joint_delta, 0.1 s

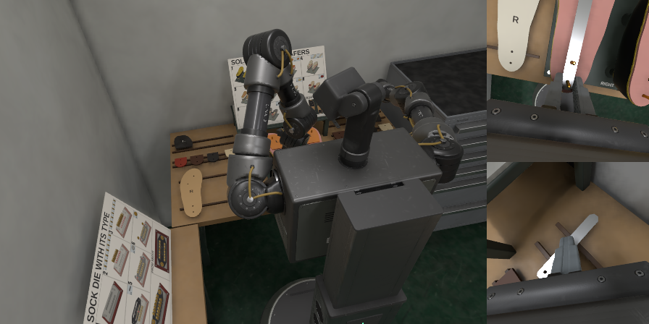R joints 83 27 -122 40 -16 39 -102, 762 -284 27, 37 55 -75, 83 -55 0, 0. L joints 138 -15 -130 141 -36 -12 47, 357 65 155, 30 -1 -95, -3 -100 0, 17. Torso joints 665. Base. Camera -488 327 1057, 71 -8 -70, -18 -98 -7

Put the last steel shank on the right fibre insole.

R510511500519490486506529 L500502500499501503498483 B500500500
